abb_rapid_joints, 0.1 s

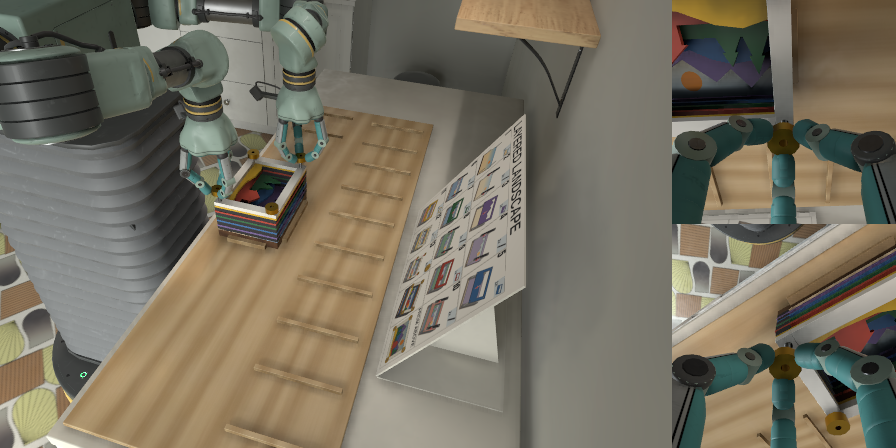R joints 111 29 -107 126 -105 88 -141, 375 -99 949, 0 0 -100, 88 48 0, 18, tips 0 -17 146, 15 9 146, -15 8 146. L joints 86 20 -77 99 -137 127 150, 483 57 948, 0 0 -100, -45 89 0, 19, tips 0 16 147, 15 -9 146, -15 -9 146. Torso joints 325. Base. Camera 770 -735 1499, -19 73 -66, 96 28 3
T_ROB_R: MoveAbsJ [110.6,28.9,-107.2,126.4,-105.4,88.4,-141.3], vmax, fine, tool0;
T_ROB_R: g_MoveTo 18.4;
T_ROB_R: Set_thumb [0.0,-16.5,146.2];
T_ROB_R: Set_index [15.1,8.9,146.3];
T_ROB_R: Set_middle [-15.4,8.5,146.5];
T_ROB_L: MoveAbsJ [86.0,20.5,-77.4,99.0,-137.2,127.1,149.7], vmax, fine, tool0;
T_ROB_L: g_MoveTo 18.7;
T_ROB_L: Set_thumb [0.0,16.4,146.7];
T_ROB_L: Set_index [15.4,-9.0,146.2];
T_ROB_L: Set_middle [-15.3,-9.3,145.7];
Set_torso [325.2];
Set_base [0.0,0.0,0.0];

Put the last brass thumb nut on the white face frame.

T_ROB_R: MoveAbsJ [110.4,28.5,-107.9,126.4,-105.6,87.5,-146.3], vmax, fine, tool0;
T_ROB_R: g_MoveTo 3.9;
T_ROB_R: Set_thumb [0.0,-5.4,141.1];
T_ROB_R: Set_index [1.4,2.3,139.2];
T_ROB_R: Set_middle [-1.0,0.0,138.5];
T_ROB_L: MoveAbsJ [85.7,20.6,-77.4,99.2,-137.5,126.9,150.2], vmax, fine, tool0;
T_ROB_L: g_MoveTo 3.8;
T_ROB_L: Set_thumb [0.0,8.3,142.6];
T_ROB_L: Set_index [6.3,-2.9,142.1];
T_ROB_L: Set_middle [-7.3,-3.3,141.6];
